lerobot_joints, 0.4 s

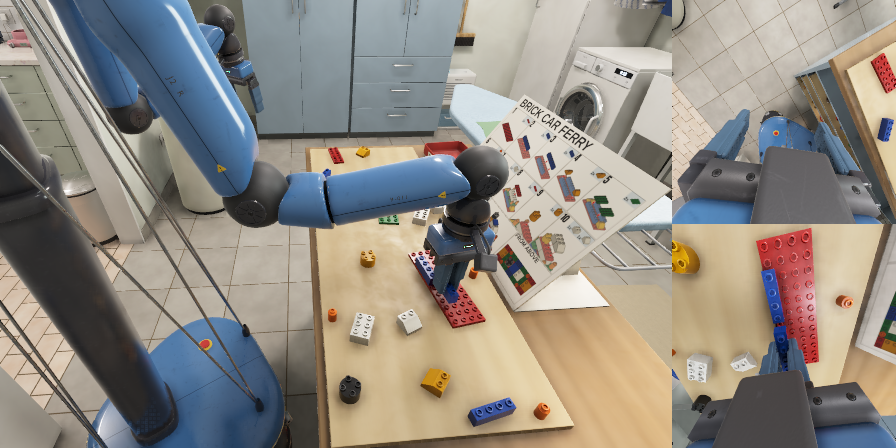R joints 34 15 89 0 -104 -104, 448 -465 61, 0 0 -100, 94 -34 0, 14. L joints 15 -3 129 0 -114 5, 412 304 160, 21 6 -98, 34 -94 2, 94. Torso joints 781. Base. Camera 27 -714 531, 46 65 -61, 82 -57 2
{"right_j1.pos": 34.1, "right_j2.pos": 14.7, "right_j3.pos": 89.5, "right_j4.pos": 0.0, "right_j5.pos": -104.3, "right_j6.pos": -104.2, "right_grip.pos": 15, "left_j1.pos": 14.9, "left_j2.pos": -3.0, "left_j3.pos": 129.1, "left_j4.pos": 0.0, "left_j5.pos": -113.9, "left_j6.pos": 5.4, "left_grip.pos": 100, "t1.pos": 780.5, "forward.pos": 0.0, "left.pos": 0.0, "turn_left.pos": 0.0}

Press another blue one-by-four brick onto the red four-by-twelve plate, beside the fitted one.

{"right_j1.pos": 33.9, "right_j2.pos": 14.1, "right_j3.pos": 87.2, "right_j4.pos": 0.0, "right_j5.pos": -101.4, "right_j6.pos": -103.5, "right_grip.pos": 0, "left_j1.pos": 14.9, "left_j2.pos": -3.0, "left_j3.pos": 129.1, "left_j4.pos": 0.0, "left_j5.pos": -113.9, "left_j6.pos": 5.4, "left_grip.pos": 100, "t1.pos": 780.5, "forward.pos": 0.1, "left.pos": 0.0, "turn_left.pos": 0.0}
